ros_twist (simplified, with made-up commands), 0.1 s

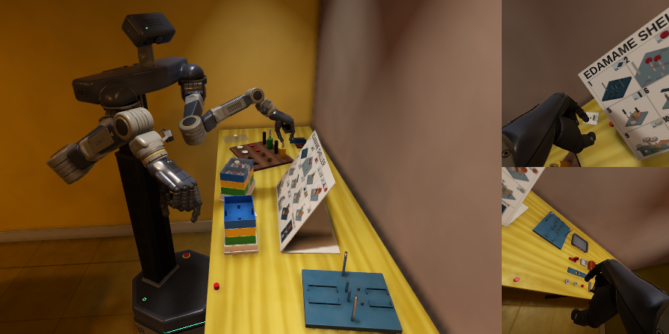R 547 -505 336, 3 -24 -97, 99 14 -1, 39, tips 15 9 124, 15 84 125, 6 43 74, -10 40 66, -22 39 60. L 517 271 235, 11 6 -99, -85 -51 -12, 11, tips 15 -28 125, 16 -64 126, 6 -44 75, -10 -40 66, -22 -39 60. Base. Camera 998 -1000 795, -41 79 -46, 89 45 -2

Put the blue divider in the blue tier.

right_twist: {linear: {x: 0.000, y: 0.000, z: 0.000}, angular: {x: 0.00, y: 0.00, z: 0.00}}
right_gripper: {position: 0.039}
right_thumb: {thumb_x: 0.000, thumb_y: 0.000, thumb_z: 0.000}
right_index: {index_x: 0.000, index_y: 0.000, index_z: 0.000}
right_middle: {middle_x: 0.000, middle_y: 0.000, middle_z: 0.000}
right_ring: {ring_x: 0.000, ring_y: 0.000, ring_z: 0.000}
right_little: {little_x: 0.000, little_y: 0.000, little_z: 0.000}
left_twist: {linear: {x: -0.052, y: 0.216, z: -0.024}, angular: {x: 0.01, y: 0.03, z: 0.74}}
left_gripper: {position: 0.007}
left_thumb: {thumb_x: 0.000, thumb_y: -0.026, thumb_z: -0.010}
left_index: {index_x: 0.005, index_y: 0.030, index_z: -0.010}
left_middle: {middle_x: 0.000, middle_y: 0.000, middle_z: -0.010}
left_ring: {ring_x: 0.000, ring_y: 0.000, ring_z: 0.000}
left_little: {little_x: 0.000, little_y: 0.000, little_z: 0.000}
cmd_vel: {linear: {x: 0.000, y: 0.000}, angular: {z: 0.00}}
